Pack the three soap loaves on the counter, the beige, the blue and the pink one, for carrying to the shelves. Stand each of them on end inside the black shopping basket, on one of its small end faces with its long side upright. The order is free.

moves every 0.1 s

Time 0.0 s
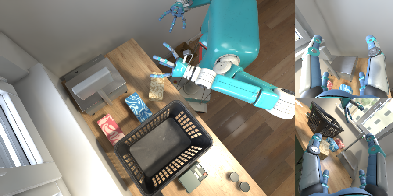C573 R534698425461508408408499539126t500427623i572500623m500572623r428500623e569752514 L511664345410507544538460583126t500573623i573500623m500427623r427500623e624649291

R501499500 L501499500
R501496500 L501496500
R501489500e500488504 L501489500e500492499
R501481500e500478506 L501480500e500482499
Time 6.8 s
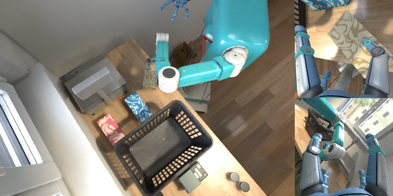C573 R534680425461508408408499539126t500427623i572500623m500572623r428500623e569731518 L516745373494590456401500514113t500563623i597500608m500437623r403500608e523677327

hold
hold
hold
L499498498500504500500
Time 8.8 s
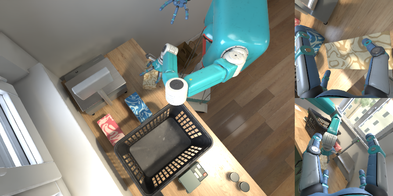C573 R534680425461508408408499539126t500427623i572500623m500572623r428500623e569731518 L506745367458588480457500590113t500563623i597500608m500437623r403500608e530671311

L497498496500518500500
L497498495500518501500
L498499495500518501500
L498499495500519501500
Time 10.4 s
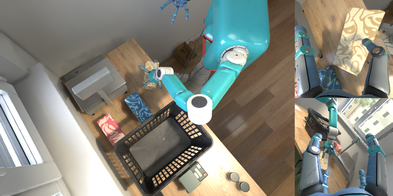C573 R534680425461508408408499539126t500427623i572500623m500572623r428500623e569731518 L502744359464589529563500577113t500563623i597500608m500437623r403500608e550661289

L499498494500518500500
L499498494500519499500
L499497494499519499500
L500497494499519500500
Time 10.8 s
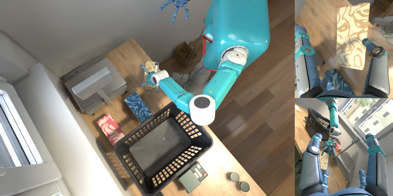C573 R534680425461508408408499539126t500427623i572500623m500572623r428500623e569731518 L501744357474589537582500557113t500563623i597500608m500437623r403500608e552659287

L500498493499518500500
L500498493499519500500
L500498494500519500500
L500497494500519500500
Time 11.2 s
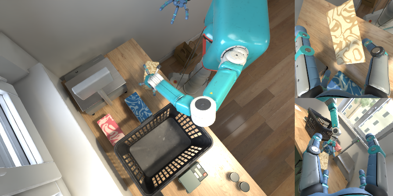C573 R534680425461508408408499539126t500427623i572500623m500572623r428500623e569731518 L501743355484589542593500537113t500563623i597500608m500437623r403500608e553661286

L501497493499519500500
L501497493499519500500e498502501
L501497493500518500500e497502502
L500497493500518500500
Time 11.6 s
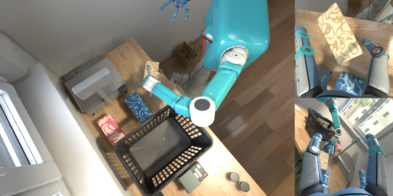C573 R534680425461508408408499539126t500427623i572500623m500572623r428500623e569731518 L501743351497590544600500507113t500563623i597500608m500437623r403500608e553662286

L501497492500518500500
L501497492500515500500
L501497494500510500500
L501498497500505500500
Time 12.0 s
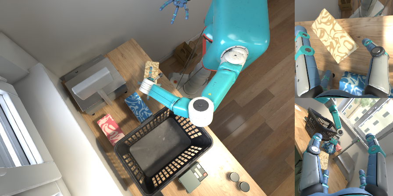C573 R534680425461508408408499539126t500427623i572500623m500572623r428500623e569731518 L502742348506590544599500488113t500563623i597500608m500437623r403500608e552664286

hold
hold
hold
L501506503t500494500m500505500
L501514506500501500500
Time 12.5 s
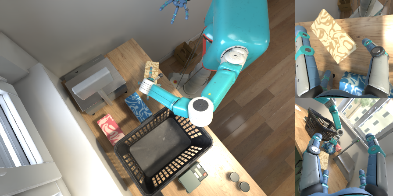C573 R534680425461508408408499539126t500427623i572500623m500572623r428500623e569731518 L502742348506590544599500487112t500563623i597500608m500437623r403500608e551664287

L501521510m500505500
L501524512m500505500
L503525512t500499500m500505500
L503523511t500498500m500505500e488510509
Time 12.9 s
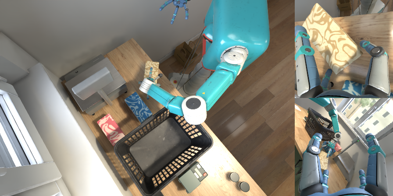C573 R534680425461508408408499539126t500427623i572500623m500572623r428500623e569731518 L502753353507590544599499486099t500557623i597500608m500445623r403500608e546669290

L502518509t500497500m500505500
L501513508t500497500m500505500
L502507504t500497500m500505500
Lt500497500m500505500
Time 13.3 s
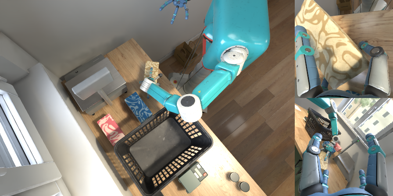C573 R534680425461508408408499539126t500427623i572500623m500572623r428500623e570731518 L502760357506590544599500486091t500554623i597500608m500449623r403500608e543672292

Lt500497500m500500501
Lt500496500m500500501
L501499500m500501500
Lt500497500m500499500
Lt500502500
Lt500487499i498500501m500521498r502500501
Lt500472494i496500503m500542489r504500503
Lt500461488i495500504m500554478r505500504
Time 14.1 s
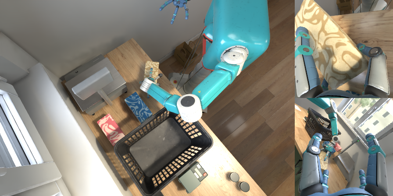C573 R534680425461508408408499539126t500427623i572500623m500572623r428500623e570731518 L503760357506590544599499486084t500548623i594500610m500451623r406500610e543672292

Li495500504r505500504
Lt500460486i495500504m500554476r505500504
Li495500504r505500504
Li494500504r506500504
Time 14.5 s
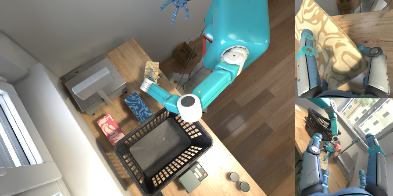C573 R534680425461508408408499539126t500427623i572500623m500572623r428500623e570731518 L503760357506590544599500486083t500547623i588500615m500451623r412500615e543672292

L500496500
L500487500i494500504r506500504
L500475498501500500500i494500503r506500503
L499464494502500500500i494500503r506500503
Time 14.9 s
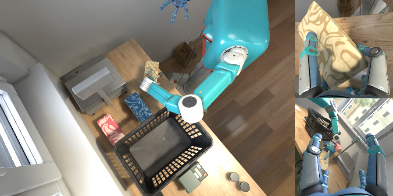C573 R533680425461508408408499539126t500427623i572500623m500572623r428500623e570731518 L502754356507589544599499486083t500547623i581500619m500451623r419500619e545670291

L499456488503500500500
L499455487504500500500i495500502r505500502
L500458492504500500500
L502465507503500500500e505486500
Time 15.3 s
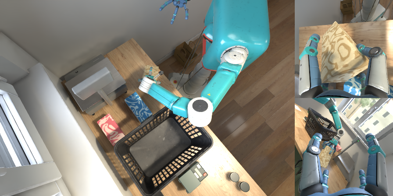C573 R533680425461508408408499539126t500427623i572500623m500572623r428500623e570730518 L502738353506587549599500487083t500547623i576500621m500451623r424500621e551664287

L504472522503500500500
L505479533503500499500
L506485537503500499500
L506490538503500500500
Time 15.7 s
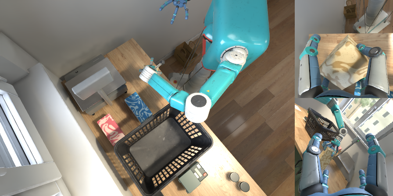C573 R533680425461508408408499539126t500427623i572500623m500572623r428500623e569731518 L504732367508585552599499486083t500547623i575500621m500451623r425500621e548661290

L506493538503500500500
L505493531
L504491521502500500500e491496511
L503484510
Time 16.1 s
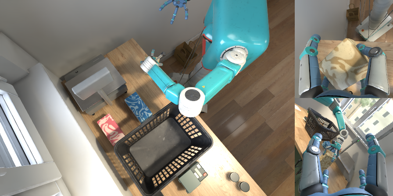C573 R533680425461508408408499539126t500427623i572500623m500572623r428500623e569731518 L505731378508584553599499486083t500547623i575500621m500451623r425500621e543661296

L502480502
L501483499
hold
hold
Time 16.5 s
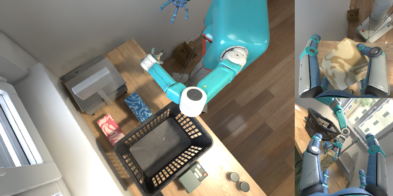C573 R533680425461508408408499539126t500427623i572500623m500572623r428500623e569731518 L506726379508584554599500486083t500547623i575500621m500451623r425500621e543659296

hold
hold
hold
hold
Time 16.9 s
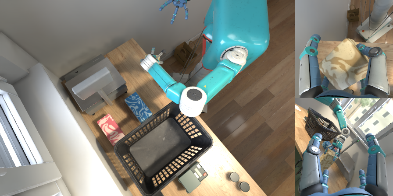C573 R533680425461508408408499539126t500427623i572500623m500572623r428500623e569731518 L505726379508584554599500486083t500547623i575500621m500451623r425500621e543659296

L502495500
hold
hold
hold
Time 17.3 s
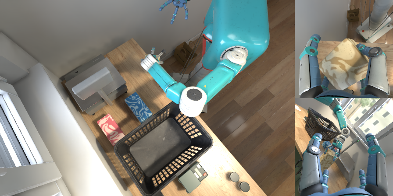C573 R533680425461508408408499539126t500427623i572500623m500572623r428500623e569731518 L506726379508584554599500486083t500547623i575500621m500451623r425500621e543659296

hold
L501489493
L499483485
L498474477
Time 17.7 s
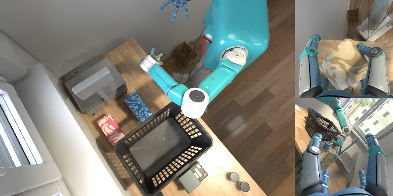C573 R533680425461508408408499539126t500427623i572500623m500572623r428500623e569731518 L505723375508584554599500486083t500547623i575500621m500451623r425500621e545658294

L497469470
L495463464501495500500
L495460460501490501500
L496459460500486501500e532487483
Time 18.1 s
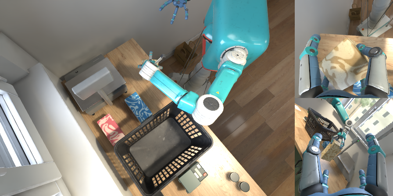C573 R533680425461508408408499539126t500427623i572500623m500572623r428500623e569731518 L502711362503584555600500494083t500547623i575500621m500451623r425500621e555655286

L497461461500483501500
L497464465501481501500
L497468468501481501500
L497470470501482501500
